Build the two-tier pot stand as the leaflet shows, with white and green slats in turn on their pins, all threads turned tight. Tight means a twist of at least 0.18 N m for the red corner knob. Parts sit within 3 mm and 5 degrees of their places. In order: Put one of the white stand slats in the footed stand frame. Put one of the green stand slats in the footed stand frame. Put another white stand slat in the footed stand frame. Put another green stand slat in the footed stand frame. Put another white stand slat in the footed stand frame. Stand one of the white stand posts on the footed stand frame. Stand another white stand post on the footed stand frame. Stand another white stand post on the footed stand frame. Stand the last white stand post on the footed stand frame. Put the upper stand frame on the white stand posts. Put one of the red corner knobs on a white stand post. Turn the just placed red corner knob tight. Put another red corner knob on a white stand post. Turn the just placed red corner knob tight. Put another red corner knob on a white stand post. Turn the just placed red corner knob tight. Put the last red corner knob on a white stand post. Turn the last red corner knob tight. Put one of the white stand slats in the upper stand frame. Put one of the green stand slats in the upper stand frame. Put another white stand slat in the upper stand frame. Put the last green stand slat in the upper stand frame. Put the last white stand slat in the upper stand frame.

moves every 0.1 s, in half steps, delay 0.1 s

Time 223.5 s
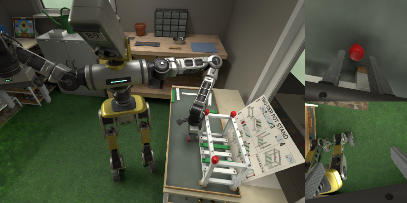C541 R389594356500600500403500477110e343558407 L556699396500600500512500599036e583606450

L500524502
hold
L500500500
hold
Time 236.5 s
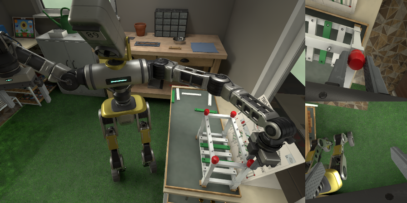C541 R389594356500600500403500477110e342558407 L596649327500600500482500402026e573602395

L500500500500616500500
L500500500500610500500
L500500500500570500500
L500500500500526500500
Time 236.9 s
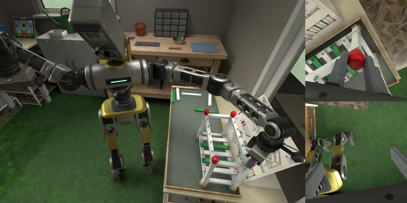C541 R389594356500600500403500477110e343558407 L597649327500600500416500445026e573601395

hold
hold
L500500500500450500510e500494498
L500500500500402500508
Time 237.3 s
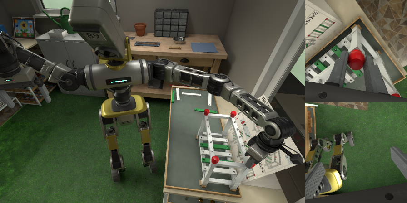C541 R389594356500600500403500477110e343558407 L597649327500600500416500446026e573602395

L500500500500384500500
L500500500500382500500
L500500498500382500500e498496498
L500500500500382500500
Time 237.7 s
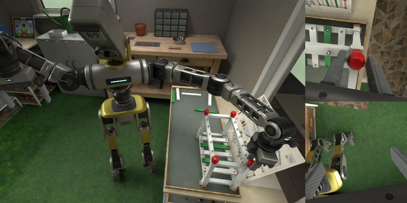C541 R389594356500600500403500477110e343558407 L597649327500600500486500401034e573601395

L500500500500382500500
L500502500500382500500
L500500500500382500500
Re500502500 L500500500500382500500e500496502
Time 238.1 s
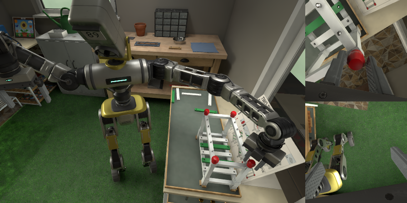C541 R389594356500600500403500477110e342558407 L597649327500600500568500426034e573602395

L500500502500382500500
L500498500500382500500
L500500500500384500500
L500500500500384500500e500500498
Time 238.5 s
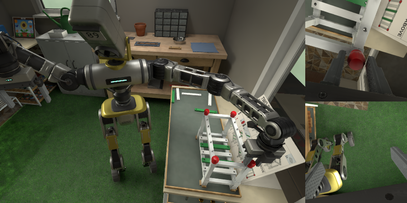C541 R389594356500600500403500477110e342558407 L596649327500600500600500505034e573601395

L500500500500382500500
L500500500500382500500
L500500500500382500500e500496500
L500500500500382500500
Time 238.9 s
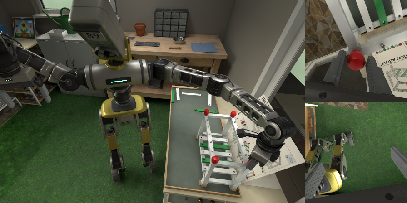C541 R389594356500600500403500477110e343558407 L596650327500600500560500580034e573602395

L500500500500382500500
L500502500500382500500
L500500500500382500500
Re500502500 L500500500500398500500e502496502
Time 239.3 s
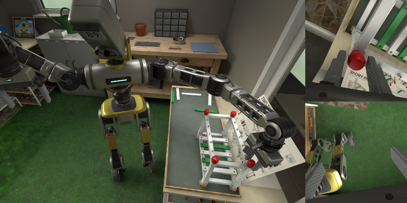C541 R389594356500600500403500477110e342558407 L597649327500600500477500597034e573602394

L500500500500480498500
L500498500500568500465
L500500500500610500500
L500502500500618500500
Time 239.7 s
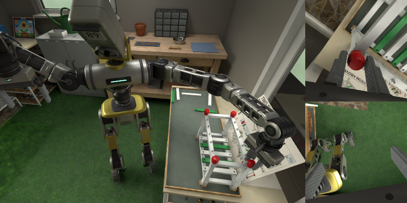C541 R389594356500600500403500477110e342558407 L596649327500600500481500598026e573601395

L500502500500618500500
L500502500500618500500e500494500
L500502500500618500500
L500502500500618500500
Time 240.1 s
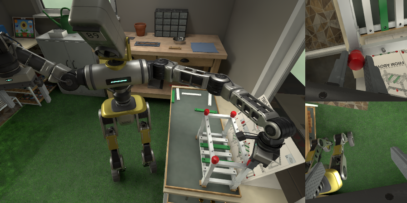C541 R389594356500600500403500477110e343559407 L596649327500600500563500577026e573601395

L500502500500618500500
L500502500500616500500
L500502500500616500500e500494500
L500502498500618500500
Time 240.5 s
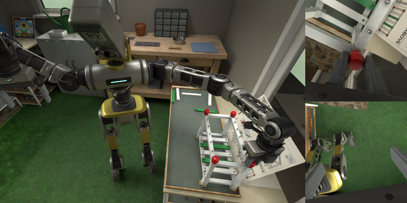C541 R389594356500600500403500477110e343559407 L597649327500600500600500502026e573602395

L500502498500618500500
L500502498500618500500
L500502500500618500500
L500502500500618500500
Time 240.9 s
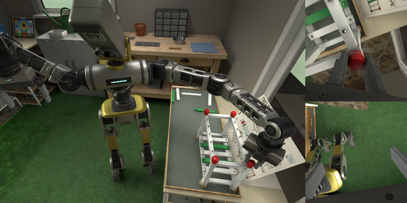C541 R389594356500600500403500477110e343559407 L597649327500600500565500424026e573601395

L500502500500618500500e500492502
L500502500500618500500
L500502500500618500500
L500502500500618500500
